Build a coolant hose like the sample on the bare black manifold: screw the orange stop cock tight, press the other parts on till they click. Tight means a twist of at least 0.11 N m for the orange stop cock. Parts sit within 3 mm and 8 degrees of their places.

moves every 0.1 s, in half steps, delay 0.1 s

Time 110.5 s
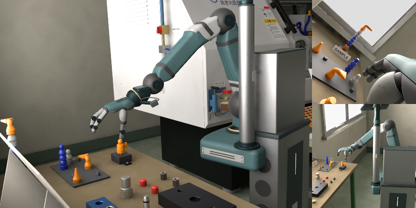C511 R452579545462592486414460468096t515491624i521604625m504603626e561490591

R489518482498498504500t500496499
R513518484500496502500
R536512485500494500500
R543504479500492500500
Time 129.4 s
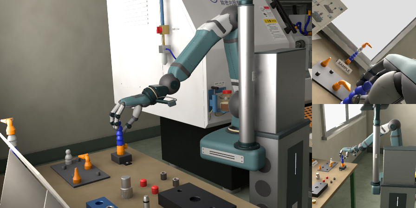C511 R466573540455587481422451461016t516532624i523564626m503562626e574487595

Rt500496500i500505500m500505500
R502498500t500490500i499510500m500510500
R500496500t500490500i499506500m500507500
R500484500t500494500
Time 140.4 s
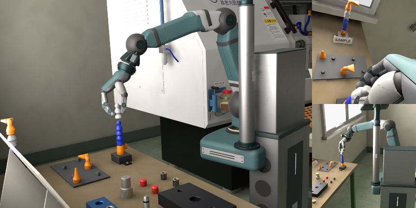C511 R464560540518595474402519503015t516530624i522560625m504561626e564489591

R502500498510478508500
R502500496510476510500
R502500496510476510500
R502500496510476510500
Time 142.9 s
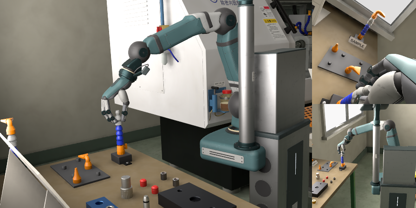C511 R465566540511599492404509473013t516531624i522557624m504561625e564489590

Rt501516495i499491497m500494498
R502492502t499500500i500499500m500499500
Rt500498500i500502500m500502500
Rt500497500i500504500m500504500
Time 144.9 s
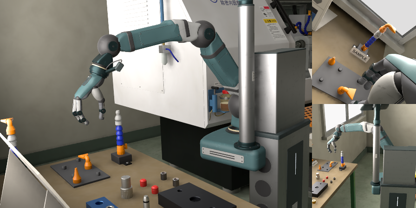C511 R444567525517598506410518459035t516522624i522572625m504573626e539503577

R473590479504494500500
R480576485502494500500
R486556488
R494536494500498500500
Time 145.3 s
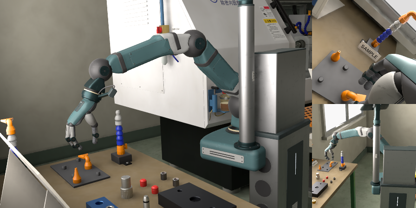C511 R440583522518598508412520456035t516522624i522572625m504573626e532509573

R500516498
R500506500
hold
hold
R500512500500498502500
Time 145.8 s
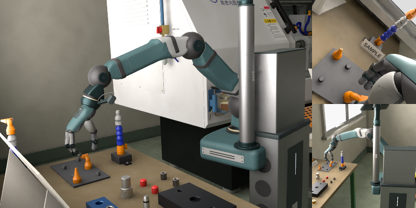C511 R439585522518598508412520456035t516522624i522572625m504573626e531510573

R500526500
R500540502
R500546502
R502540500
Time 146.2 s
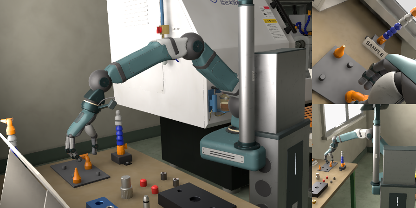C511 R439590522517598509413519455035t516522624i522572625m504573626e530511572

R502528500
R500514500
hold
hold
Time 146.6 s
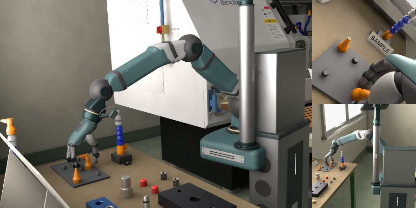C511 R439597522517598509413519455035t516522624i522572625m504573626e529512572

hold
Rt500504500i500496500m500494499
hold
Rt500504500m500495500
Rt499504500i500496500m500496500
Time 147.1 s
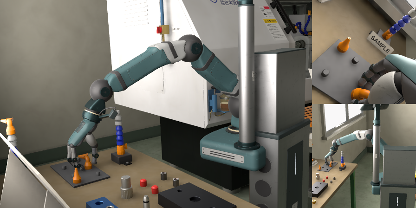C511 R439597522517598509413519455028t516525624i521569625m504567625e529512572

Rm500496500
Rt500504500i500496500m500495500
Rt500504500i500496500m500496500
Rt500499500i500496500m500496500
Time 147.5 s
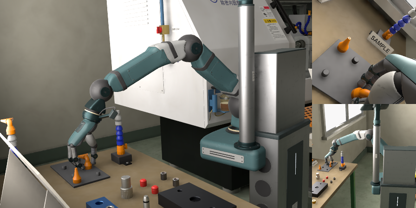C511 R439597522517598509413519455019t515529624i521564625m504562625e529512572

Ri500496500m499500500
Rt500505499i499498500m500499500
Rt502518495i499493497m500495498
Rt502524493i499489496m500493497
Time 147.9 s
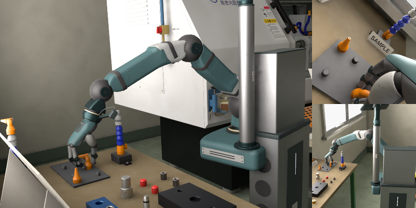C511 R439597522517598509413519455016t515530624i521562625m504561625e529512572

R500492500t502518494i500490496m500494497
R500478500t502520493i499489496m501493497
R502460502
R504442504t502519494
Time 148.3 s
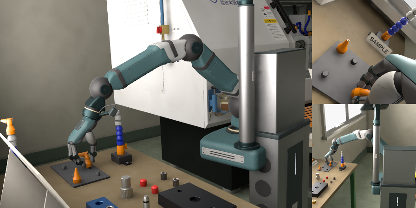C511 R439592522517598509413519455015t515532624i521562625m504561625e530511572

R510426508i500488496m500493497
R518412513
R527406521500502500500
R535408527t502520493i499487496m501492497
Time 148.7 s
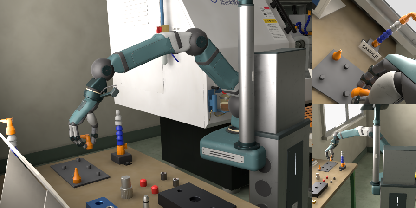C511 R443575525516598508412518456015t515532624i522562625m504561625e537505576

R541414531
R545418533500502498500t502523492i499486495m500491496
R551422536t502525490i498484493m500490495
R555428542500502500500t503527489i498483493
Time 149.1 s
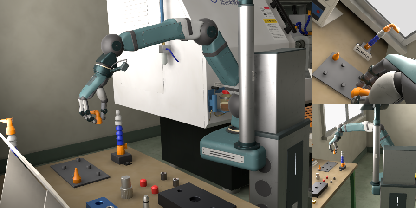C511 R453558531517598508412518457014t515532624i521561625m504561625e548497582

R555444542500502500500
R553466540500502498500
R541492531502502498500
R523510517
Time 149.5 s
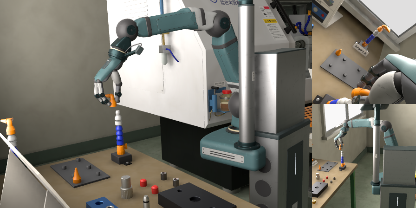C511 R463550539516598508411518458014t515532624i520562625m503561625e559491588

R508516506t502524491i500485494m501491496
Rt502518494i500489496m501493497
hold
hold
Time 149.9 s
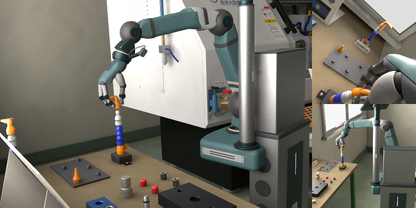C511 R464552540517598508411519458015t515532624i521562625m504561625e560491588

R500504500500502498500
R502508500
R502512500500500498500
R502514500
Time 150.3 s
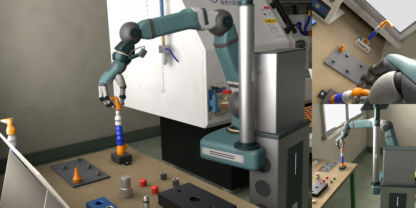C511 R465553540518598508411520459015t515532624i521562625m504561625e560491588

R500516500
R500516500
R502518500
R502520500t502521492i499487495m501492496
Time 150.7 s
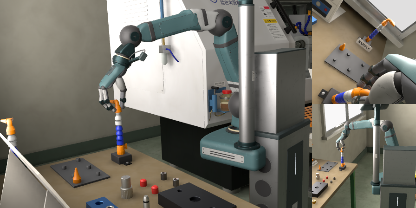C511 R465556540518598508411519459015t515531624i521561625m504561625e560491588

R502526500t502524491i499485495m501491496
R502530500t503528489i499484494m501490496
R502530500m500491497
R502526500m500491496
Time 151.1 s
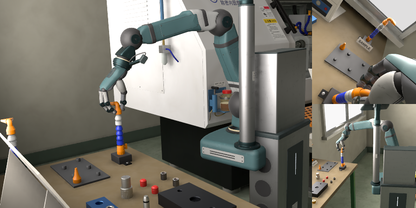C511 R465558540517598508411519459015t514531624i522561624m504561625e560491588

R502526500
R500524500
R502516500
R502508500
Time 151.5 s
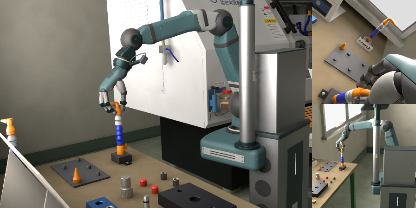C511 R465558540517598508411519459015t514531624i522561624m504561625e559491588

R500502500
R500496500
R502496500
Rt503524491i498486495
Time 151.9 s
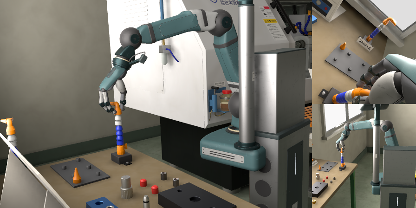C511 R465557540518598508411520459014t514532624i522561625m504561625e560491588

Rt503519493i499489496m501493497
Rt503520493i499488496
Rt502516495i499490497m501494498
R500500500t500506499i499496499m500498499
Rt500499500i500501500m500501500
Rt500497500i500503500m500503500
R500498500t500495500i500505500m500505500
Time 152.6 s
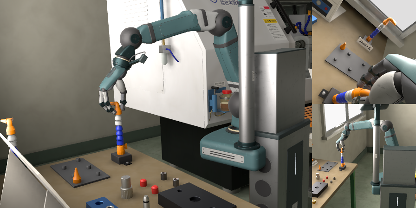C511 R465557540518598508411520459018t514530624i521563625m504563625e560491588

Rt501483500i500518500m500516500
R502496502t501482500i500518500m500518500
R502486502498500506500t501487500i500512500
R502474502494500512500
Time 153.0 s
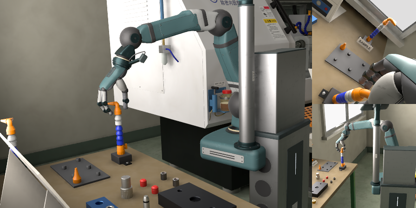C511 R465556540518598508411520459051t515514624i521580625m504579625e561490588

R504462502491500520500
R504456502489500524500
R506456504487500528500
R508458504485500528500
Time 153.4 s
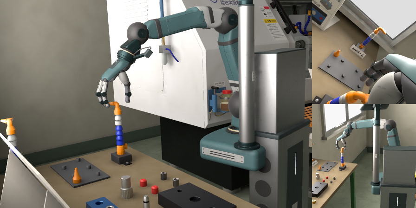C511 R465548540503600501409503458056t515511624i521582625m504583625e570488593

R512458506487500528500
R514458508487500526500
R512464508491500520500
R508472506494500514500
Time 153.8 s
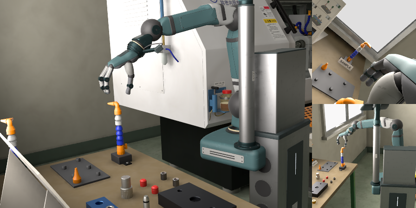C511 R467539541483598491411481459056t515511624i521582625m504583625e581487598

R504486502
hold
hold
hold
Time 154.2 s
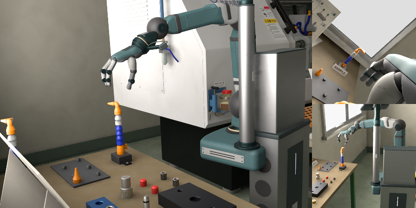C511 R467537541478597490412476459056t515511624i521582625m504583625e582487599

hold
hold
hold
hold
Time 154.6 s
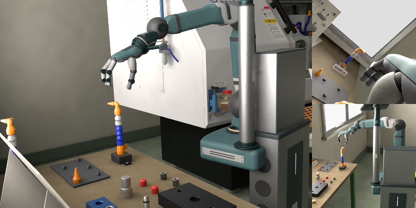C511 R467537541479597490412476459056t515511624i521582625m504583625e582487599

hold
hold
hold
hold
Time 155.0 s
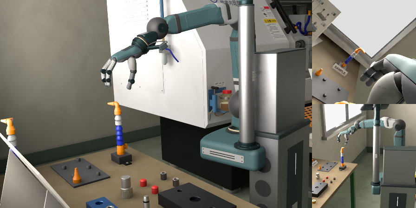C511 R467537541479597490412476459056t515511624i521582625m504583625e582487599

done
